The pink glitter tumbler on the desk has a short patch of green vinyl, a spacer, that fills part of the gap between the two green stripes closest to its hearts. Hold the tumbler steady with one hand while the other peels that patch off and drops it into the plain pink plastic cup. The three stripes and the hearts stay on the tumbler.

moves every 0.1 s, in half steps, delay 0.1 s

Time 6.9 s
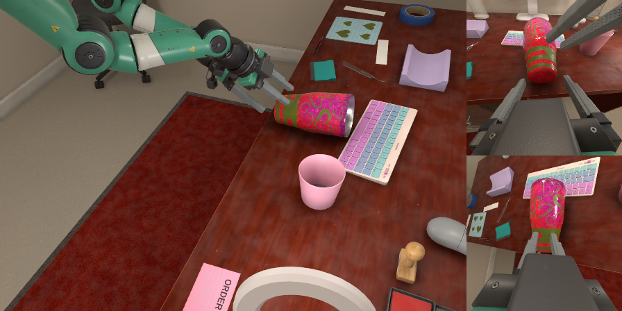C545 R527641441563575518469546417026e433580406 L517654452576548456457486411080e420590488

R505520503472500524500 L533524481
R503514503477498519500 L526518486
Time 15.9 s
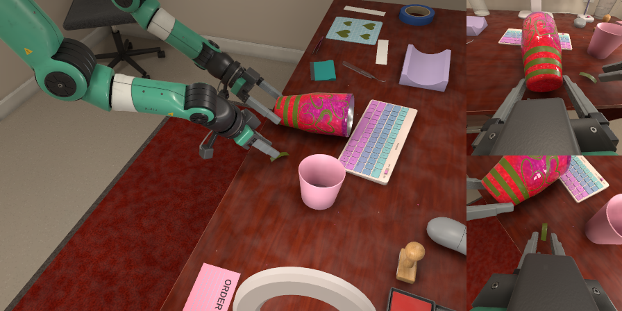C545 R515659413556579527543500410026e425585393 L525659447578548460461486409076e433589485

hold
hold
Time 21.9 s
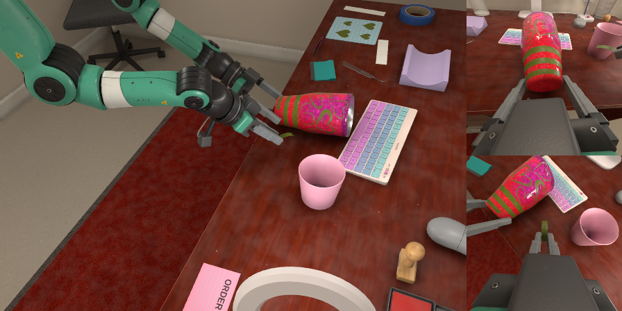C545 R519645409563574522535498406012e420587392 L525659447578548460461486409076e433589485

R553452418503540488500
R558476413502542490500
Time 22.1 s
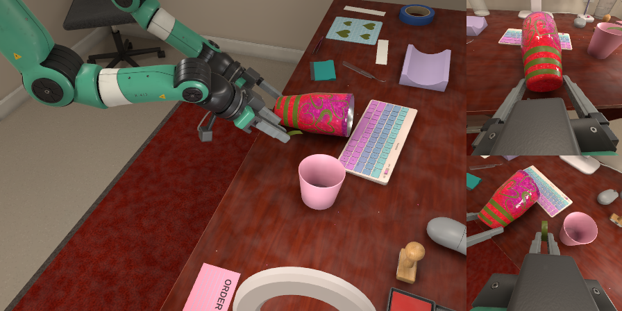C545 R522638403568572516525498403012e420587392 L525659447578548460461486409076e433589485

R560496414504542491500
R554518429504534493500
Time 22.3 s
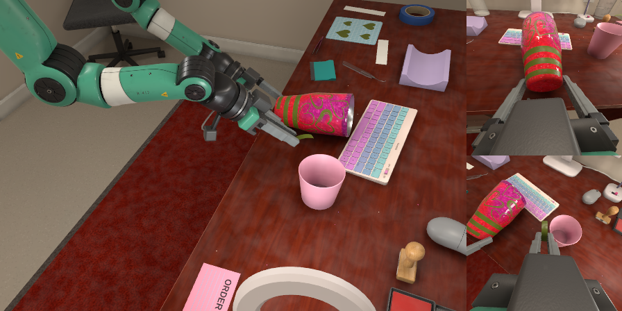C545 R527636396571570509513499401012e422586391 L525659447578548460461486409076e433589485

R544534447503524495500
R528538468500514498500
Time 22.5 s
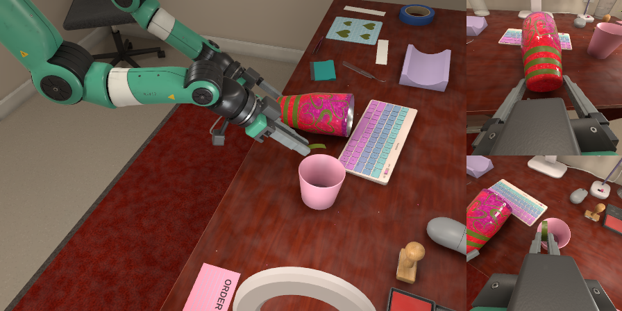C545 R532636389573568502502500400012e426585390 L525659447578548460461486409076e433589485

R514532483
hold
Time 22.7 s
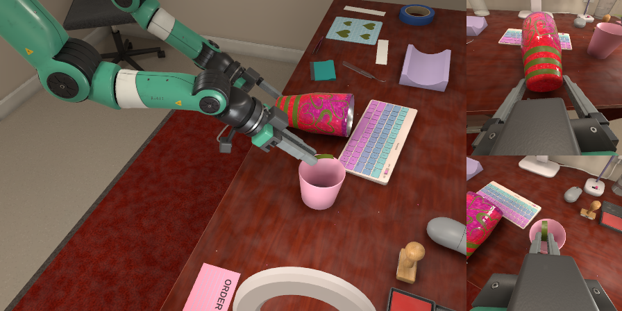C545 R535640386574567498497501400012e430583390 L525659447578548460461486409076e433589485

hold
hold
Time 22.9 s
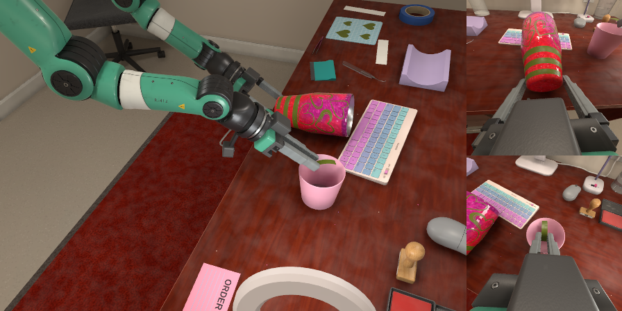C545 R535642385574567497496500400012e431582390 L525659447578548459461486409076e433589485

R500502500
hold
hold
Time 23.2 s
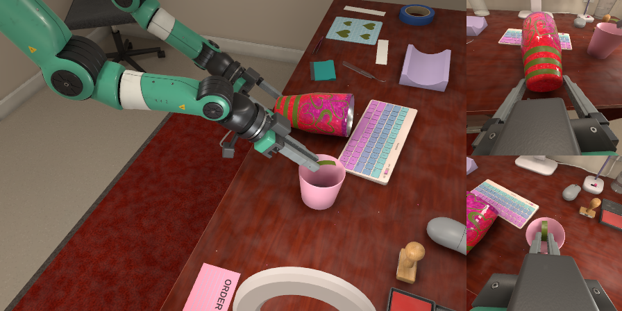C545 R535642385574567497496500400012e431582390 L525659447578548459461486409076e433589485

R500500500500500500522 L500500498500500500510
hold
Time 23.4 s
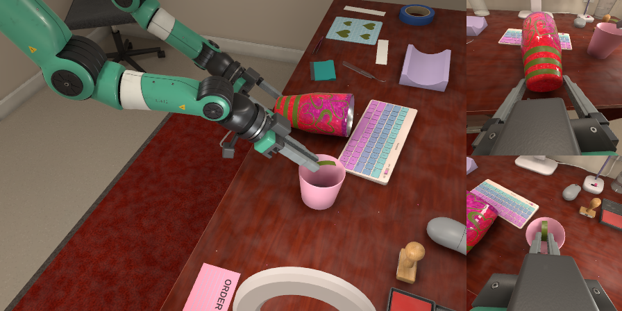C545 R535642385574567497496500400012e431582390 L525659447578548459461486409076e433589485

hold
L500500500
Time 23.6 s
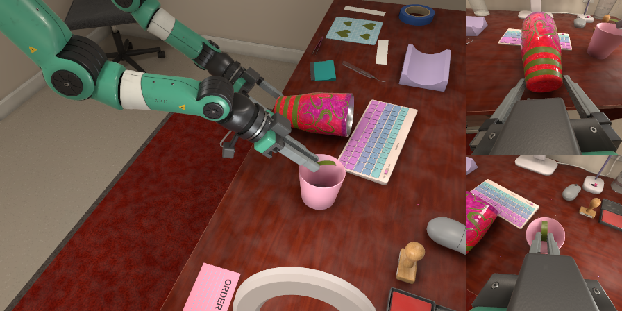C545 R535642385574567497496500400019e431582390 L525659447578548459461486409080e433589485

hold
hold
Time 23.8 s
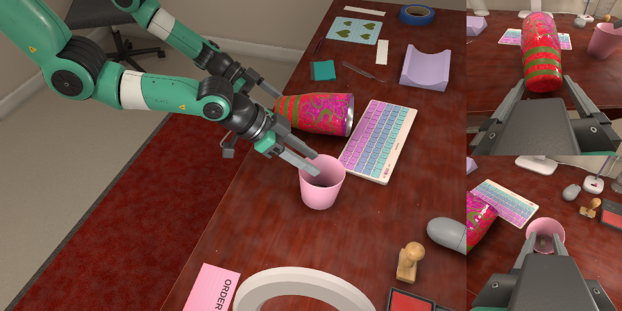C545 R535642385574567497496500400034e431582390 L525659447578548459461486409080e433589485

R500492500 L495498503
R500480500500500498500 L488494505
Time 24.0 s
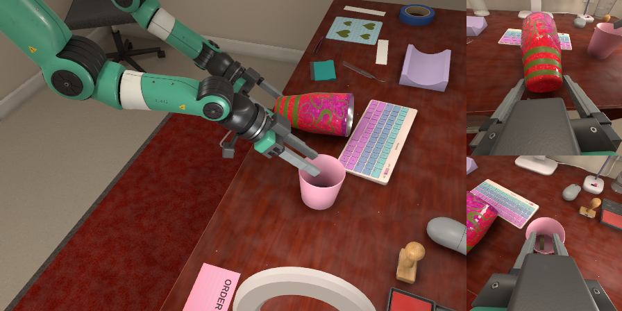C545 R535642385574567497496500400034e431582390 L525659447578548459461486409080e433589485

R496456501499500496500 L477486511
R485430501500500492500 L465480516
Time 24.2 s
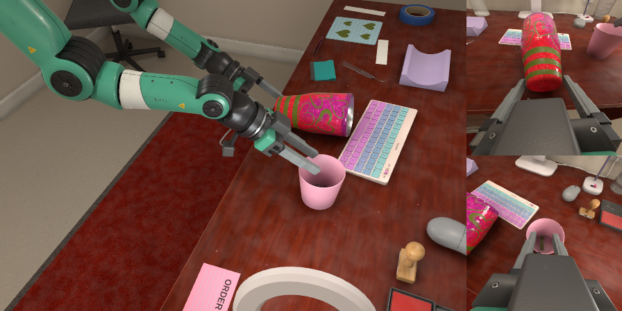C545 R535640385574567497496500400034e431583390 L524659448578548459461486409080e432589485

R473410500499500487500 L450470527
R461404501499502485500 L433460537
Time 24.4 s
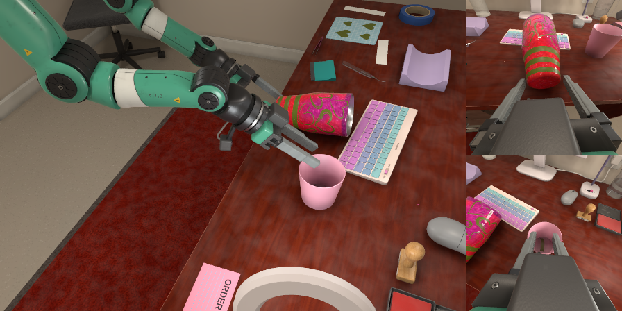C545 R534634385576565497496500400034e428584390 L521657449578548459461486409080e428590486

R459412500499502485500 L427456540
R460428503499500485500 L436460534
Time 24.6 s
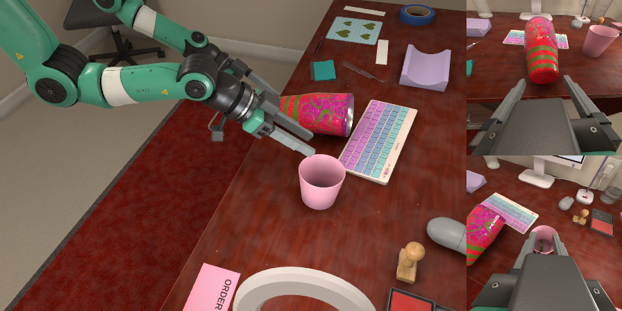C545 R531626385578562497496500400034e423586390 L516654452578548459461486409080e420590488

R473450502 L457470523
R485472501 L479484511
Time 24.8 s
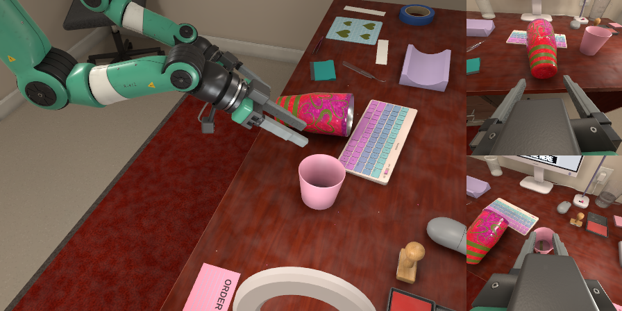C545 R527620385581559497496500400034e418587390 L510650455578548459461486409080e412590490

L491492504500500500500
R498496500 L498498501
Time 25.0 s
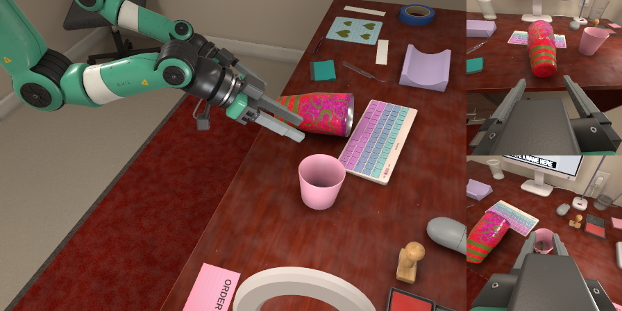C545 R526618385582558497496500400034e416588390 L509649456578548459461486409080e408589490

hold
hold
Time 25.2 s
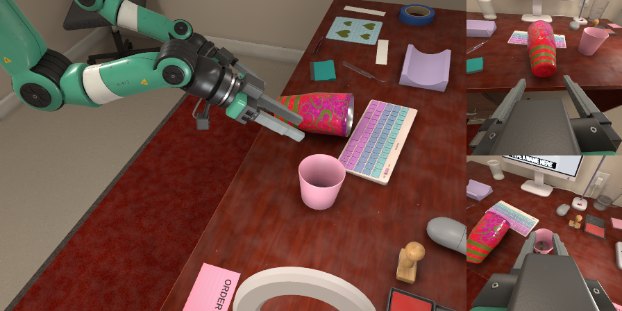C545 R526618385582558497496500400034e415588390 L508649456578548459461486409080e408589491

hold
hold
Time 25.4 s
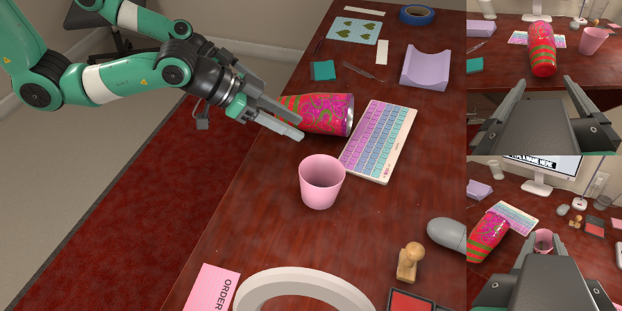C545 R526618385582558497496500400034e415588390 L508649456578548459461486409080e408589491

hold
hold
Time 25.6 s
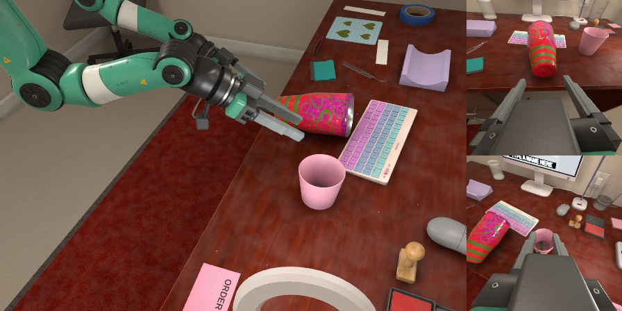C545 R526618385582558497496500400034e415588390 L508649456578548459461486409080e408589491

hold
hold
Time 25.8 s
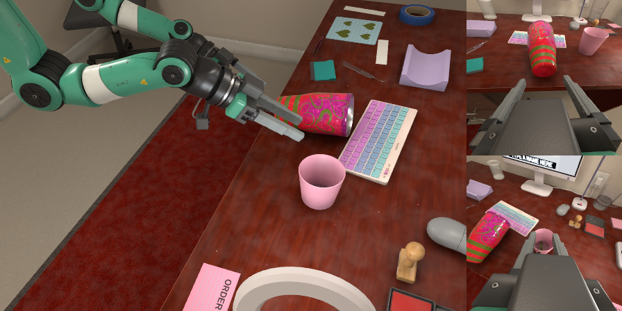C545 R526618385582558497496500400034e415588390 L508649456578548459461486409080e408589491

hold
hold
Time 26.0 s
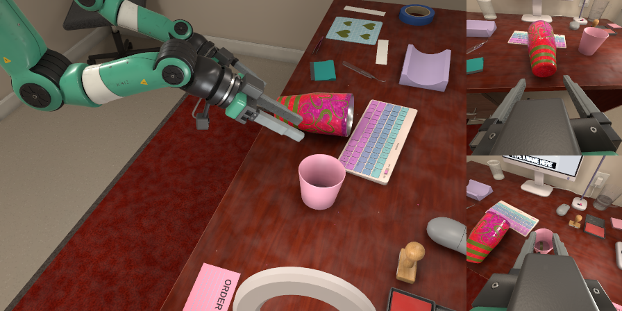C545 R526618385582558497496500400034e415588390 L508649456578548459461486409080e408589491

hold
hold
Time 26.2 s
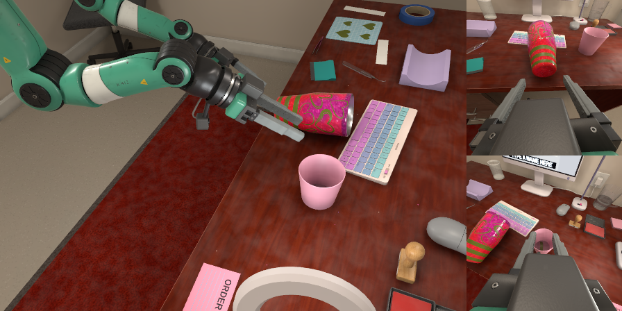C545 R526618385582558497496500400034e415588390 L508649456578548459461486409080e408589491

hold
hold
